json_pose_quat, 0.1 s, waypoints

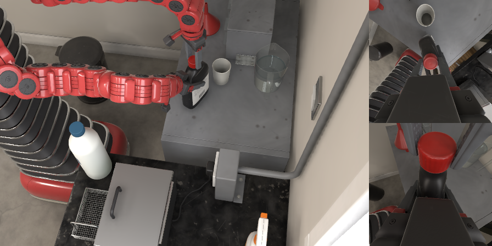R 682 19 120, 33 66 -67, 89 -45 0, 56. L 683 21 223, 0 0 -100, 71 -70 0, 39. Camera 855 -813 1351, -13 47 -88, 98 18 -5
{"right": {"position": [0.682, 0.019, 0.120], "rotation": [0.214, -0.779, -0.478, -0.346], "gripper": 0.056}, "left": {"position": [0.683, 0.021, 0.223], "rotation": [0.001, 0.923, 0.386, 0.002], "gripper": 0.039}}

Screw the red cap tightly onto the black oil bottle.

{"right": {"position": [0.683, 0.019, 0.120], "rotation": [0.211, -0.778, -0.479, -0.347], "gripper": 0.051}, "left": {"position": [0.683, 0.021, 0.221], "rotation": [0.001, 0.970, 0.244, 0.001], "gripper": 0.033}}
